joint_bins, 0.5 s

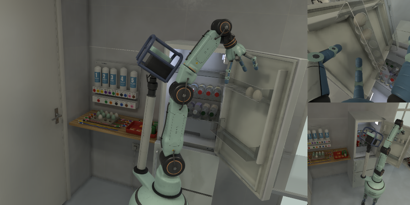R joints 22 -8 38 3 106 -125, 311 -100 761, 62 -21 -76, -14 92 -37, 100, tips 0 -54 147, 97 56 127, -7 4 147. Torso joints 317. Base. Camera -668 -825 925, 51 80 -31, 86 -51 7

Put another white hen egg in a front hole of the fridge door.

129 128 128 129 128 127 180 128 128 128 128 128 128 128 128 128 128 123 163 164
